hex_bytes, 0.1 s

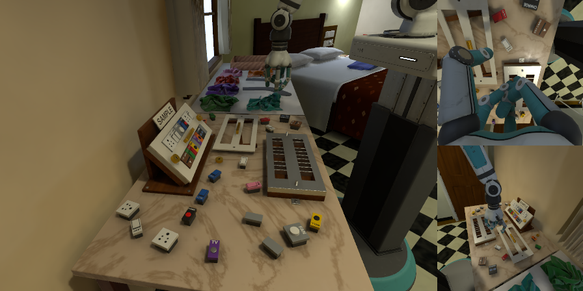R 232 288 958, 0 100 0, 43 0 -90, 43, tips 0 -59 146, -20 7 91, 9 12 146, -9 12 146, 14 4 118. Base. Camera 1294, -2 51 86, 100 5 0

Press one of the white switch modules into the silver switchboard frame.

7FD803871800800800BA0800800800800800800800800800800800800800800800800800800
